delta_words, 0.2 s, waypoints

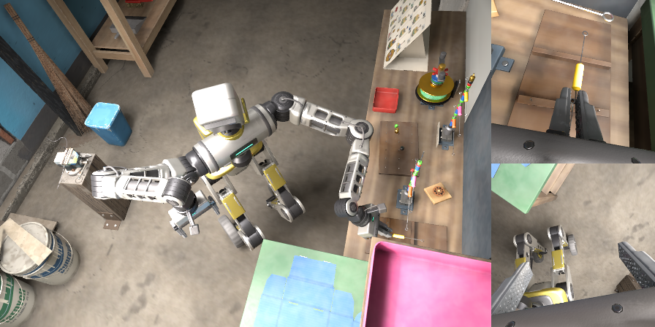R -339 1034 452, 0 100 0, -83 0 -56, 110. L 257 1327 487, 69 70 -19, -27 0 -96, 8. Base. Camera 1388, -16 84 52, 98 19 0

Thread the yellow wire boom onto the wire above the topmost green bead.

R right 0 L left 8 up 45 near 17 tipnear 1 cw 8 tipright 2 close 2 B500500500
